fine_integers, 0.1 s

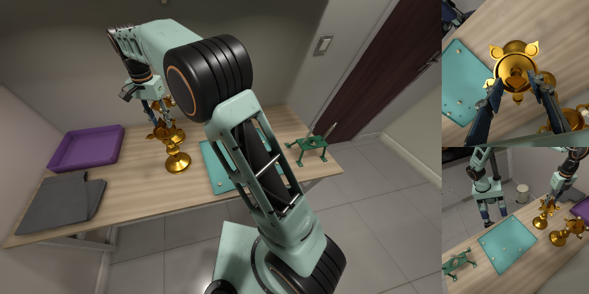R 390 486 1094, 0 -1 -100, -4 100 -1, 51. Base. Camera -6 151 1504, 61 13 -78, 21 -98 0
38966,48632,109403,-678,31407,-198,5086,0,0,0

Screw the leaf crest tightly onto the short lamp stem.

39064,48654,109403,-7873,30470,-219,5089,-1,-4,0
